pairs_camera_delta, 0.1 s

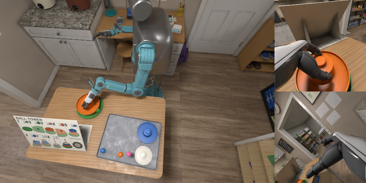R -334 -455 1215, -31 84 -44, -95 -27 15, 96, tips 15 -12 123, 21 106 124, 4 106 125. L -406 77 1091, -53 32 79, 25 -83 50, 73, tips 15 -4 125, 22 -87 126, 4 -97 126. Base. Camera 1075, -4 -48 -88

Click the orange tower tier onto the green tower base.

R: position x=+0 y=+0 z=+0 | L: position x=+0 y=+3 z=+5 rotation rx=+0.0 ry=+0.0 rz=-0.1 grip=-15 thumb thumb_x=+0 thumb_y=-15 thumb_z=+0 index index_x=-2 index_y=+5 index_z=+0 middle middle_x=+2 middle_y=+11 middle_z=+0 | base forward=+0 left=+0 turn_left=+0.0
